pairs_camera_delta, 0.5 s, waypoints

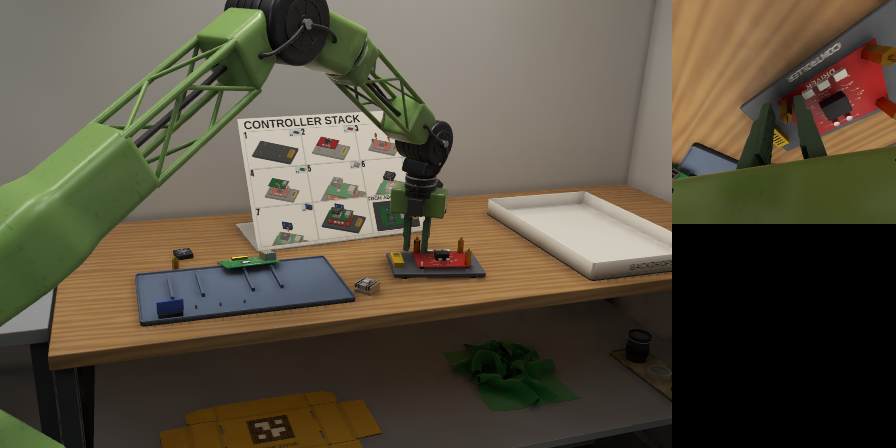R 167 58 1518, -4 94 33, 96 13 -26, 26. Base. Camera 1402, 2 -94 -33

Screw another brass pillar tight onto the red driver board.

position x=+2 y=-1 z=+0 rotation rx=+1.6 ry=-43.9 rz=-15.7 grip=-5 | base forward=+0 left=+0 turn_left=+0.0
